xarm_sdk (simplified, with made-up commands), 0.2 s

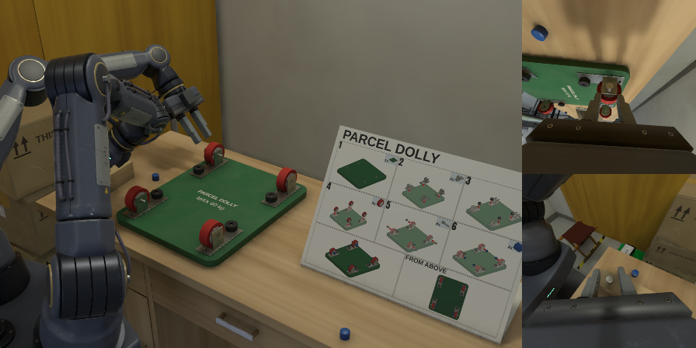R 359 173 838, -44 63 -65, 82 57 0, 32. L 643 56 846, -1 -65 -76, 100 -1 0, 28. Base. Camera -411 -912 1550, 70 52 -50, 59 -81 -2
right.set_servo_cartesian([358.9, 172.6, 838.3, -179.9, -49.8, 124.7])
right.set_gripper_position(248)
left.set_servo_cartesian([643.4, 56.5, 845.6, -179.7, 40.9, 89.7])
left.set_gripper_position(220)
base.move(0.0, 0.0, 0.0)

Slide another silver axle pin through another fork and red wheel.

right.set_servo_cartesian([358.6, 172.6, 827.1, -179.9, -49.8, 124.6])
left.set_servo_cartesian([643.4, 56.4, 845.6, -179.8, 40.9, 89.7])
